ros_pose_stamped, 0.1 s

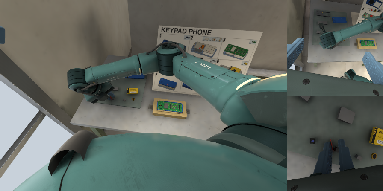R 486 -35 26, 24 -37 -90, 6 -92 39, 13. L 350 115 419, 50 -54 -68, -71 -70 3, 110. Base. Head -25 52. Camera 97 -32 486, 56 -26 -79, -42 -91 0
right_pose: {position: {x: 0.4860, y: -0.0354, z: 0.0258}, orientation: {x: 0.973, y: 0.054, z: 0.111, w: 0.196}}
right_gripper: {position: 0.0134}
left_pose: {position: {x: 0.3503, y: 0.1148, z: 0.4189}, orientation: {x: 0.848, y: -0.348, z: 0.365, w: 0.166}}
left_gripper: {position: 0.1100}
base: {forward: 0.0000, left: 0.0000, turn_left: 0.000}
head: {pan: -0.436, tilt: 0.908}

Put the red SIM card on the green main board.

right_pose: {position: {x: 0.4861, y: -0.0354, z: 0.0257}, orientation: {x: 0.973, y: 0.054, z: 0.111, w: 0.196}}
base: {forward: 0.0000, left: 0.0001, turn_left: 0.000}
